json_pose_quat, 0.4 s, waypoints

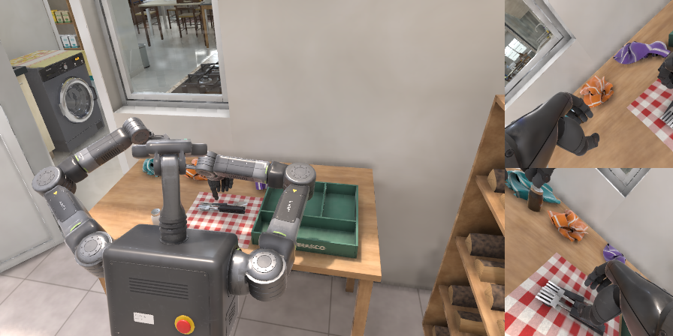R 560 46 828, 0 0 -100, 100 3 0, 35, tips 15 21 124, 21 71 125, 4 72 125, -12 72 121, -27 74 109. L 604 251 915, 0 0 -100, -98 18 0, 31, tips 15 -25 124, 21 -71 125, 4 -72 125, -12 -72 122, -28 -74 110. Base. Camera -451 -347 1605, 82 21 -53, 20 -98 -6
{"right": {"position": [0.560, 0.046, 0.828], "rotation": [0.001, -0.698, -0.716, 0.001], "gripper": 0.035, "thumb": [0.015, 0.021, 0.124], "index": [0.021, 0.071, 0.125], "middle": [0.004, 0.072, 0.125], "ring": [-0.012, 0.072, 0.121], "little": [-0.027, 0.074, 0.109]}, "left": {"position": [0.604, 0.251, 0.915], "rotation": [0.001, 0.640, -0.768, 0.002], "gripper": 0.031, "thumb": [0.015, -0.025, 0.124], "index": [0.021, -0.071, 0.125], "middle": [0.004, -0.072, 0.125], "ring": [-0.012, -0.072, 0.122], "little": [-0.028, -0.074, 0.110]}, "base": [0.000, 0.000, 0.000]}

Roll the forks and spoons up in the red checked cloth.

{"right": {"position": [0.579, 0.001, 0.830], "rotation": [0.001, -0.678, -0.735, 0.001], "gripper": 0.034, "thumb": [0.015, 0.023, 0.124], "index": [0.021, 0.071, 0.126], "middle": [0.004, 0.071, 0.125], "ring": [-0.012, 0.073, 0.121], "little": [-0.027, 0.075, 0.109]}, "left": {"position": [0.610, 0.215, 0.896], "rotation": [0.000, 0.643, -0.765, 0.002], "gripper": 0.034, "thumb": [0.015, -0.022, 0.124], "middle": [0.004, -0.071, 0.125]}, "base": [-0.001, 0.000, 0.000]}
